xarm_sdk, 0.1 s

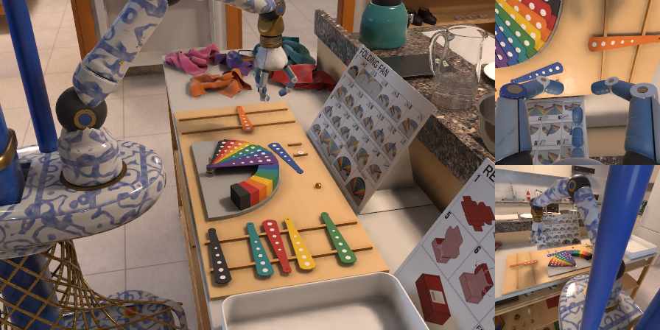R 550 194 940, 0 0 -100, 57 82 0, 45, tips 0 -31 133, 26 15 133, -26 15 133. Base. Camera 216 -1170 1573, 16 84 -52, 98 -20 -2
arm.set_servo_cartesian([549.5, 193.7, 939.8, 179.9, 0.0, 144.9])
arm.set_gripper_position(270)
arm.move_thumb(0.0, -30.6, 132.6)
arm.move_index(26.4, 15.3, 132.8)
arm.move_middle(-26.5, 15.4, 132.7)
base.move(0.0, 0.0, 0.0)

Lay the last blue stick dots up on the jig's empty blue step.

arm.set_servo_cartesian([550.0, 171.5, 928.4, 180.0, 0.0, 125.9])
arm.set_gripper_position(272)
arm.move_thumb(0.0, -30.6, 132.9)
arm.move_index(26.8, 15.3, 132.9)
arm.move_middle(-26.8, 15.5, 132.8)
base.move(0.2, -0.1, 0.0)
